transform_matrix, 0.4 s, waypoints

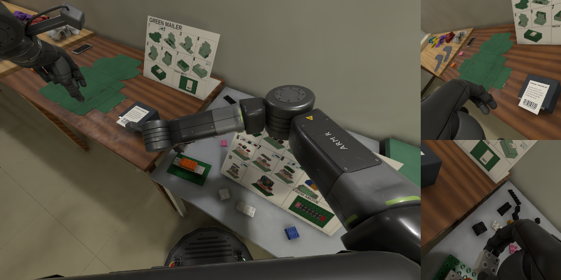R 442 76 113, 0 0 -100, 91 -41 0, 26, tips 15 26 124, 23 67 126, 6 66 126, -10 42 56, -22 41 51. L 459 302 363, 0 0 -100, -92 -39 0, 45, tips 15 -17 124, 24 -77 126, 6 -76 125, -10 -40 67, -22 -39 60. Base. Camera 86 -2 635, 58 -4 -81, -7 -100 0
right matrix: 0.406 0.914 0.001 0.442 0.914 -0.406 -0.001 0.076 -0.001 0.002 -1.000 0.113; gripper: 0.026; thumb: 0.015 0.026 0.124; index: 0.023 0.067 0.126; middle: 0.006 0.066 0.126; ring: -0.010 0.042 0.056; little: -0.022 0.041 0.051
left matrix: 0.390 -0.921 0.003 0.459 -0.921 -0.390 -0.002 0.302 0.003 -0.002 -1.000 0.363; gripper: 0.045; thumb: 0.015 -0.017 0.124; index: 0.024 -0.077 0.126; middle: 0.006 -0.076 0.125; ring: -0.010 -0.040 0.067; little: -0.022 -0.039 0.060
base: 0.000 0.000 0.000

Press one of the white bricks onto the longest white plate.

right matrix: 0.440 0.898 0.000 0.423 0.898 -0.440 -0.002 0.102 -0.002 0.001 -1.000 0.083; gripper: 0.011; thumb: 0.018 0.056 0.113; index: 0.021 0.050 0.120; middle: 0.005 0.050 0.119; ring: -0.010 0.042 0.057; little: -0.021 0.041 0.051
left matrix: 0.390 -0.921 0.003 0.460 -0.921 -0.390 -0.002 0.301 0.003 -0.002 -1.000 0.363; middle: 0.006 -0.077 0.126; little: -0.021 -0.039 0.060
